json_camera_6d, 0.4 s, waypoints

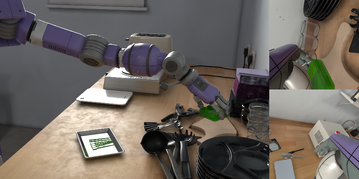R -311 -246 657, -2 95 32, 54 27 -80, 96, tips 15 -12 123, 21 106 124, 4 106 125, -13 107 122. L 273 78 1124, 43 67 60, -63 -26 73, 71, tips 15 -4 125, 21 -89 125, 4 -90 125, -12 -84 122. Camera 1394, 2 -95 -32
{"right": {"position": [-0.311, -0.246, 0.657], "rotation": [0.842, -0.159, 0.515, 0.539, 0.275, -0.796], "gripper": 0.096, "thumb": [0.015, -0.012, 0.123], "index": [0.021, 0.106, 0.124], "middle": [0.004, 0.106, 0.125], "ring": [-0.013, 0.107, 0.122]}, "left": {"position": [0.273, 0.078, 1.124], "rotation": [-0.648, 0.694, -0.314, -0.629, -0.256, 0.734], "gripper": 0.071, "thumb": [0.015, -0.004, 0.125], "index": [0.021, -0.089, 0.125], "middle": [0.004, -0.090, 0.125], "ring": [-0.012, -0.084, 0.122]}}

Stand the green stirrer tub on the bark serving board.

{"right": {"position": [-0.311, -0.246, 0.657], "rotation": [0.842, -0.159, 0.516, 0.539, 0.275, -0.796], "gripper": 0.096, "thumb": [0.015, -0.012, 0.123], "index": [0.021, 0.106, 0.124], "middle": [0.004, 0.106, 0.125], "ring": [-0.013, 0.107, 0.122]}, "left": {"position": [0.273, 0.081, 1.123], "rotation": [-0.648, 0.696, -0.310, -0.628, -0.258, 0.734], "gripper": 0.056, "thumb": [0.016, -0.016, 0.125], "index": [0.021, -0.081, 0.125], "middle": [0.004, -0.086, 0.125], "ring": [-0.012, -0.083, 0.122]}}
